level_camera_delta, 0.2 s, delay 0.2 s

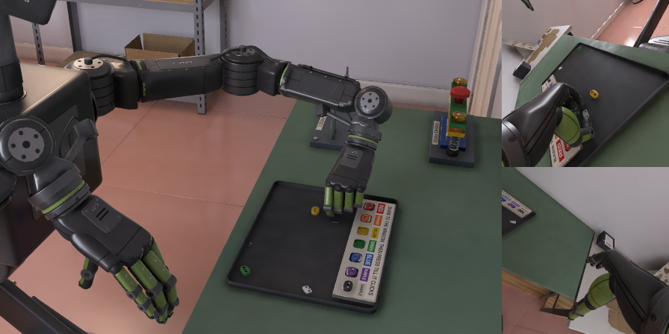R -152 577 657, 0 100 0, 94 0 -33, 96, tips 15 -12 123, 21 106 124, 4 106 125, -13 107 122, -28 104 102. L 176 788 1132, -1 100 -3, 50 3 87, 9, tips 17 -30 106, 18 -64 108, 7 -43 74, -10 -40 66, -21 -39 59. Base. Camera 789, 0 52 86, 100 0 0

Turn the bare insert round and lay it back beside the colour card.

R500500500500500500500 L500500500500500500494t500497499i500506500m500500500r500500500l500500500 B500500500
